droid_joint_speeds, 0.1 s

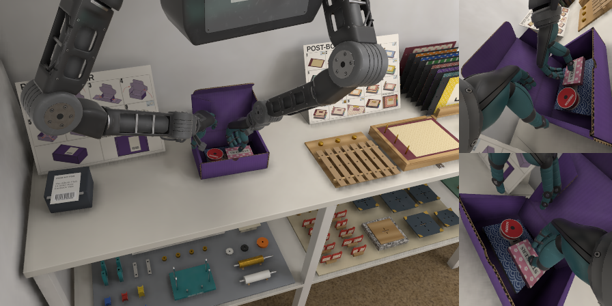R joints -54 -8 -11 100 -3 -11 -19, 126 -90 43, 0 0 -100, 95 30 0, 20, tips 15 32 123, 20 67 126, 4 66 124, -12 62 122. L joints -9 40 -76 104 114 29 -118, 164 20 102, 38 -10 -92, -41 87 -27, 83, tips 15 2 124, 21 -96 125, 4 -96 125, -12 -94 122. Torso joints 764. Base. Camera -752 426 908, 66 -36 -66, -46 -89 3

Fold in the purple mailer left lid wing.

[0.00, 0.00, 0.00, 0.00, 0.00, 0.00, 0.00, 0.79, 0.001, -0.024, 0.003, -0.001, 0.017, 0.001, 0.000, 0.011, 0.001, 0.000, 0.000, 0.000, 0.02, 0.11, -0.03, 0.09, 0.15, -0.04, -0.07, 0.14, 0.001, -0.016, -0.001, 0.002, 0.012, 0.001, 0.000, 0.000, 0.000, 0.000, 0.024, 0.003, 0.000, 0.000, 0.000, 0.00]
